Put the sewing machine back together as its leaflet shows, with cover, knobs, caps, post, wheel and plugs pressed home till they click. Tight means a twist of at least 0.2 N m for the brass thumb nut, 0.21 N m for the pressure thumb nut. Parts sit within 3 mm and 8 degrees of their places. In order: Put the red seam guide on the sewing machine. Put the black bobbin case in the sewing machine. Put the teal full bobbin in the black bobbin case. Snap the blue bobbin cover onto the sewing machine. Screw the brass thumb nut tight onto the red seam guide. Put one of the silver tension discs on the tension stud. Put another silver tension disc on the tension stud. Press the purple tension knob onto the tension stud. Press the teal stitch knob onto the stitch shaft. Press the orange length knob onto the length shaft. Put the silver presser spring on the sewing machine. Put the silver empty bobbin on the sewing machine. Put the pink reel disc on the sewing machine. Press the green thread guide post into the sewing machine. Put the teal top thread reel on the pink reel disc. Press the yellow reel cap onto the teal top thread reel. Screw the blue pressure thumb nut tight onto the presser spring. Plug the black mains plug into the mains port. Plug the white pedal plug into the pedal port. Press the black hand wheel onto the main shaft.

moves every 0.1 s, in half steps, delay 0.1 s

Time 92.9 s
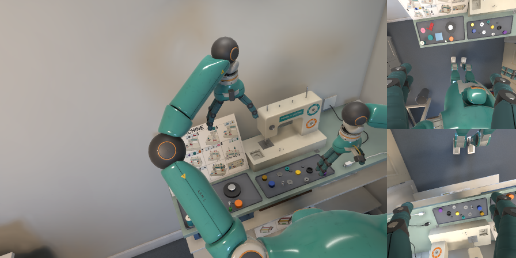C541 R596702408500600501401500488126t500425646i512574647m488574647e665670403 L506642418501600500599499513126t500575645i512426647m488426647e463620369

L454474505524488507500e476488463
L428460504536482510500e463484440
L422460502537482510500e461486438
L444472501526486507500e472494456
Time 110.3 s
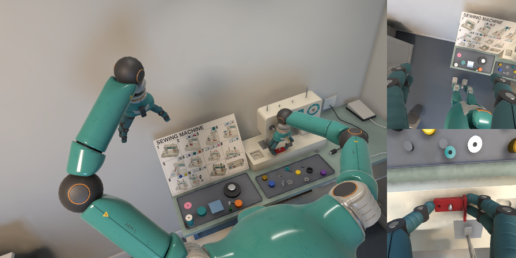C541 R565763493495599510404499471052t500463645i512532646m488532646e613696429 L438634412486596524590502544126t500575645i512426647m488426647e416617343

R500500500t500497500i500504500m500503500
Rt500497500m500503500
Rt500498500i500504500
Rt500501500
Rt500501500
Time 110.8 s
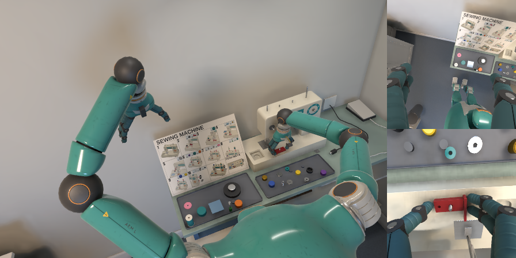C541 R565763493496599510404499471058t500460645i512536646m488535646e613696429 L438633412486596524590502544126t500575645i512426647m488426647e416617343

Ri500502501
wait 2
R500490498i500500499
R503478497t500497500i500505500m500505500
R512462493t500491500i500511500m500512500
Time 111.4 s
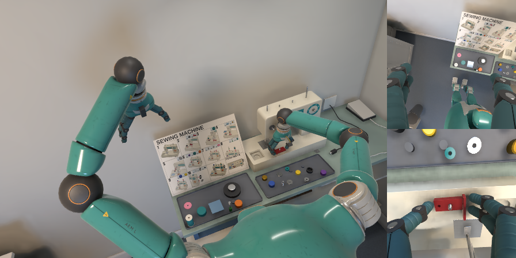C541 R565761493496599510404499471060t500460645i512538646m488537646e614695429 L438633412486596524590502544126t500575645i512426647m488426647e416617343

R520458486t500491500
R529468485
R530486487500500500500
R518496492
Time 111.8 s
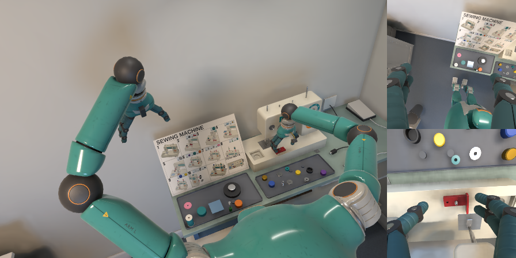C541 R570754490496599511404499471078t500451645i512547646m488547646e618691427 L438633412486596524590502544126t500575645i512426647m488426647e416617343

R505500497
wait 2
R500500500m500501500
Rt500496501i500505501m500505501
Rt500487502i500513502m500513502
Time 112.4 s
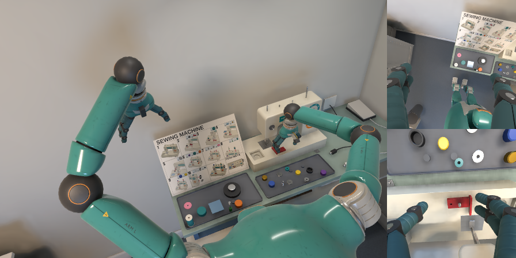C541 R571754489496599511404499471080t500451645i512548646m488548646e621691426 L438633412486596524590502544126t500575645i512426647m488426647e416617343

Rt500483502i500518501m500518501
Rt500481500i500519500m500519500
Rt500488499i500514499m500514499
Rt500492498i500508499
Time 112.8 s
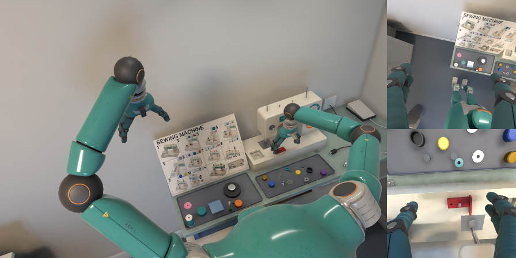C541 R571754490496599511404499471122t500430647i512569648m488569648e621691426 L438633412486596524590502544126t500575645i512426647m488426647e416617343

hold
hold
R513508489498504500500t500504500i500496500m500496500
R529516474496508499500t500512500i500488500m500488500
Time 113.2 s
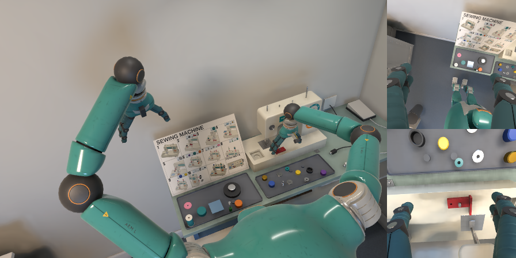C541 R572754489496599510404499471126t500425646i512574647m488574647e621691426 L438633412486596524590502544126t500575645i512426647m488426647e416617343

R553528454494516499500t500512500
R571538438492522498500t500509499i500490499m500491499e557490461
R580544429488524497500t500506499i500490499m500490499e559486455
R577542433488522497500t500505500i500489500m500490500
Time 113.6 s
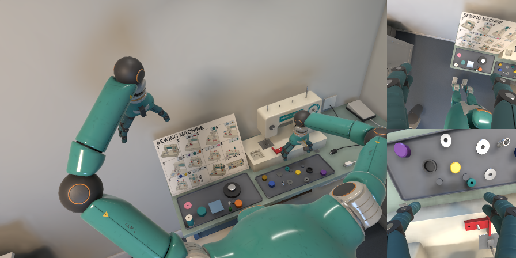C541 R586763476499600505401499486101t500440645i512558647m488558647e633689417 L438633412486596524590502544126t500575645i512426647m488426647e416617343

R558532449492518498500t500506500i500488500m500489500
R537520466494512499500t500507500i500488498m500488498
R517510484t500508500i500488494m500489495
Rt500508500i500487487m500488488
